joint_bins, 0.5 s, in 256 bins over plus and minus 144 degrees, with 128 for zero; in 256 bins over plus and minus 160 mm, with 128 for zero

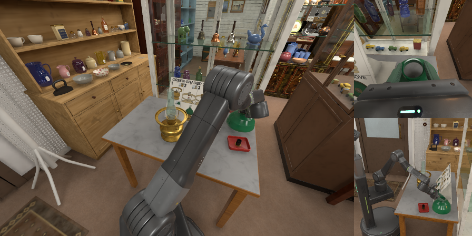R joints 68 51 57 55 33 110, 412 -689 149, 68 -48 -55, -57 -82 0, 57. Torso joints 330. Camera -89 -34 643, 73 -28 -62, -36 -93 0

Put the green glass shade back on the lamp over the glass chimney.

129 127 129 128 129 128 107 128
